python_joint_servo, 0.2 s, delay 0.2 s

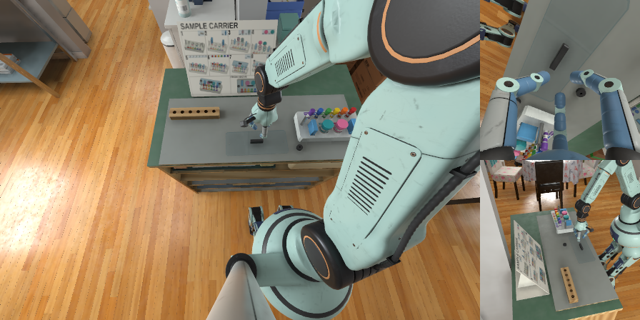R joints -15 17 120 -5 35 17, 379 105 927, 1 -1 -100, 100 4 1, 34, tips 0 -25 147, 22 12 146, -21 13 146. Torso joints 270. Base. Camera 29 208 1493, 36 -2 -93, -4 -100 0
arm.servo_j([-0.268, 0.289, 2.103, -0.088, 0.612, 0.301])
arm.gripper.move(0.034)
arm.move_thumb(0.000, -0.025, 0.147)
arm.move_index(0.022, 0.012, 0.146)
arm.move_middle(-0.021, 0.013, 0.146)
torso.move(0.270)
base.move(0.000, 0.000, 0.000)

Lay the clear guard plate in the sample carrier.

arm.servo_j([-0.291, 0.374, 2.126, -0.093, 0.503, 0.373])
arm.move_middle(-0.021, 0.012, 0.146)
